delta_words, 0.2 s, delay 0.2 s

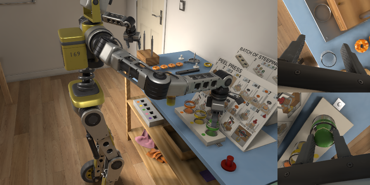R 335 627 848, -1 100 0, -29 0 -96, 35. L -33 546 1625, 12 91 39, 95 0 -30, 72. Base. Camera 716, 0 49 87, 100 0 0

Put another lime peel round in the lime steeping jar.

R left 1 down 1 tipaway 0 open 17 L right 0 B500500500
